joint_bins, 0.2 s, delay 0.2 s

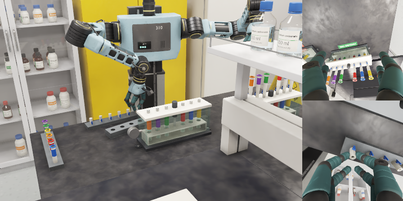R joints 103 29 -125 127 93 -71 142, 279 -126 49, -17 -19 -97, 65 -76 4, 9, tips 18 -12 131, 19 13 131, -19 12 130, -19 -11 130. L joints 127 107 -94 121 93 -107 -75, 340 462 292, 26 0 -97, 0 100 0, 112, tips 19 66 131, 19 -66 131, -19 -66 131, -19 66 131. Torso joints 688. Base. Camera 1608 -273 615, -91 16 -38, 18 98 -3

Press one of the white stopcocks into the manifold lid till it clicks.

134 131 133 132 135 123 127 0 128 127 129 128 128 128 128 129 130 128 127 130 128 128 128 128 128 128 128 255 128 128 128 128 128 128 128 128 128 128 128 128 128 128 128 128
